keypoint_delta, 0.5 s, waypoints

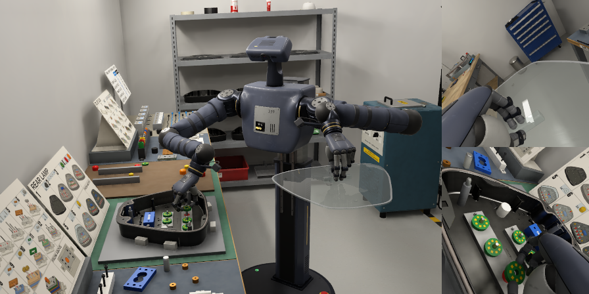R -155 688 1488, 0 100 0, -82 0 -58, 16, tips 17 25 107, 18 67 108, 6 45 63, -11 43 56, -22 42 51. L 342 501 1294, 3 98 -18, -15 19 97, 7, tips 15 -35 124, 23 -57 125, 6 -57 125, -10 -43 56, -22 -42 51. Base. Camera 734, -1 29 96, 100 4 0

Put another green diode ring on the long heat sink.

R500520501487499491512499508t500506498i501491496m500500500r500500500l501499501 L500498501500499493498501507t502481493i498510496m499510495r500500500l501501501 B500500500
